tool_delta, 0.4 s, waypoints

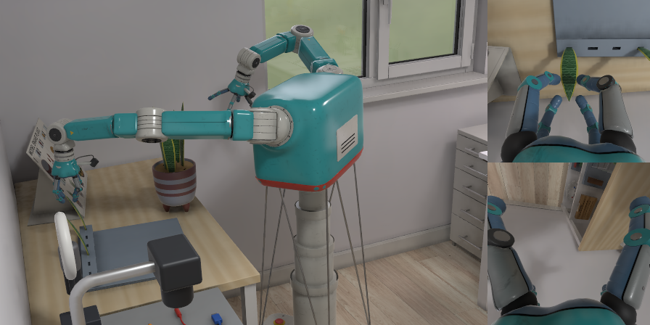R -81 664 2343, -35 93 9, -91 -37 19, 126, tips 0 -94 107, 94 0 109, 0 95 109, -95 0 109. L -589 761 1789, -5 100 -1, 87 4 -50, 36, tips 0 25 123, 26 0 123, 0 -25 123, -25 0 123. Base. Camera 920, -2 35 94, 100 5 0

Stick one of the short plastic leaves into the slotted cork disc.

R500500500500500500500t500499500i501500499m500500500r501500500 L507507522499499500501i501500499m500500500r499500500 B500500500
